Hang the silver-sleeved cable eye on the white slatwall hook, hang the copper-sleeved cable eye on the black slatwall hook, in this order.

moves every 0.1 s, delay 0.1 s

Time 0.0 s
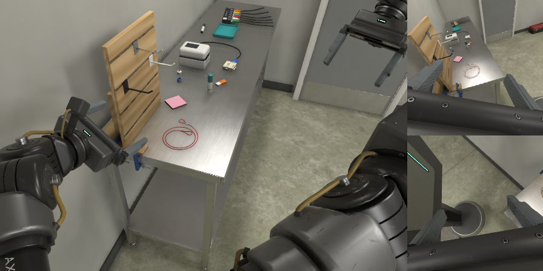C543 R586583393453576455431499572110e660550468 L462602368540531586577540450110e471589253

hold
B503500506
B510500520
B520501538
L496502500 B527501552
B531502558
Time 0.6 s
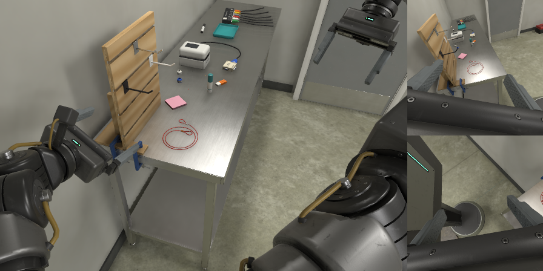C543 R575583395457576451424499565110e641550478 L454602358531531590581541458110e474589244

B531502559
B528501552
B520501538
B511500522
hold
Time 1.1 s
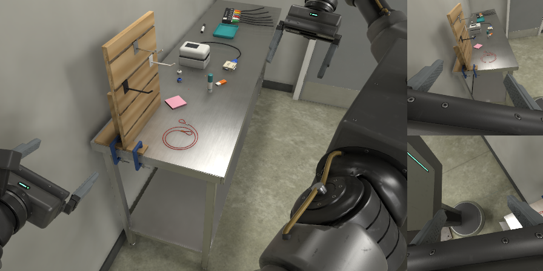C543 R553583397467576444414499551110e606550489 L440603339515531594587540472110e481589231

L504498501
hold
L500500501
hold
hold
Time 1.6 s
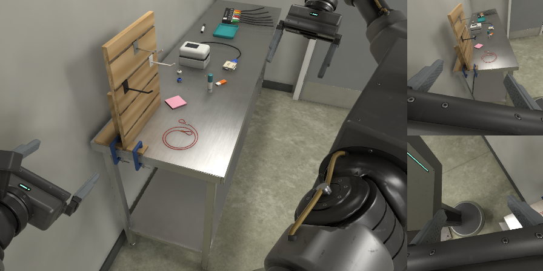C543 R554583397466576444414499551110e606550489 L441602340515531594587540472110e481589231

hold
hold
R497507506500503498500
R491516513501506496500
R484525520502510494500
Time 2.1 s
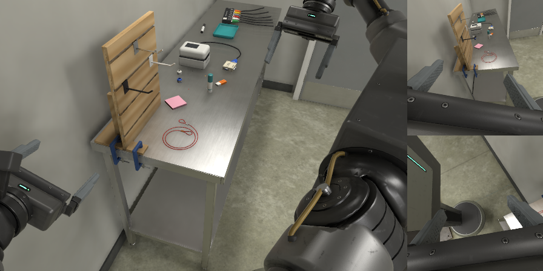C543 R553586399466577446416501554110e606552489 L442602340515531594587541472110e481589231

R481530525503513493489
R480533529503515492500
R479535531503516492480
R478536532503517492500
R477537532503518493490e494511501
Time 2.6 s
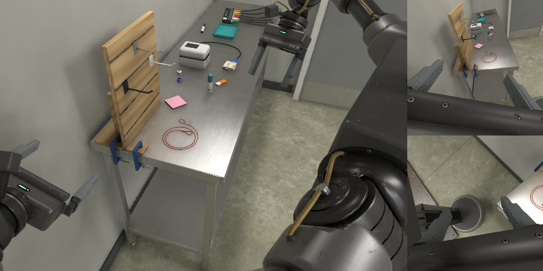C543 R543601412465583457431509572089e603558490 L441602340515531594587540472110e481589231

R477537533503518493500e495509500
R476537533503518494490e496504499
R476538533503518494500e493506499
R476538534504518495490e490510499
R477538534504518495500e489508498
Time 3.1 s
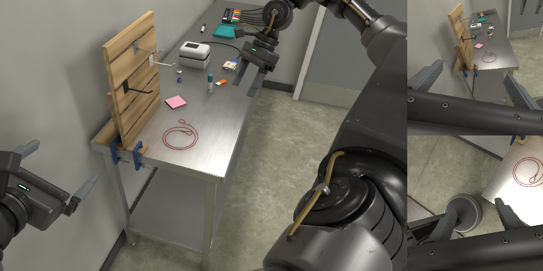C543 R531621429465589472459512590062e600563491 L441602340515531594587540472110e481589231

R476538535503519496490e490509498
R475537535503519497500e488514498
R476538534503519497491e485519497
R476538533503519498500e486519497
R476538533503519498490
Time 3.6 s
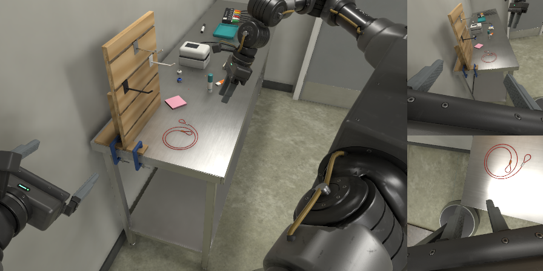C543 R518643449466593489494510599040e593572490 L441602340515531594587540472110e481589231

R477536532504519499500
R477536532504519499494
R477536531503519500500
R477536530503520501500
R479535528504519501500
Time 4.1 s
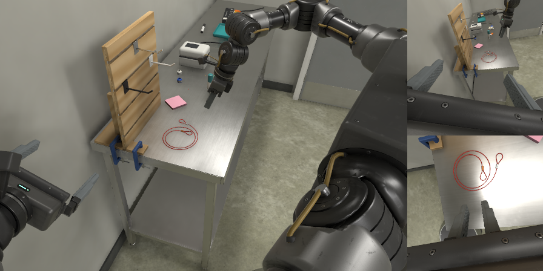C543 R508660464467594504524505597024e586581487 L441602340515531594587540472110e481590231

R479534527504519501500
R479535527503519502500
R479536527503518503500
R480536525503515503500
R481534522503511502500
